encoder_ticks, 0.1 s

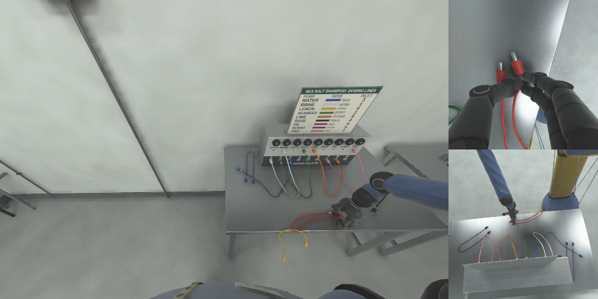R joints 63 83 -100 105 -55 -14 -77, 480 -658 872, 1 -2 -100, -100 -9 0, 0, tips 0 -13 175, 15 7 176, -15 6 177. Torso joints 928. Base. Camera 137 -12 1749, 73 -1 -68, -1 -100 -1
2765,2996,908,3244,1427,1893,1171,0,0,-13,175,15,7,176,-15,6,177,928,0,0,2048

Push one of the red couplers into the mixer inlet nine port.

2764,2995,908,3244,1427,1893,1171,0,0,10,163,15,-7,169,-15,-14,167,928,0,0,2048
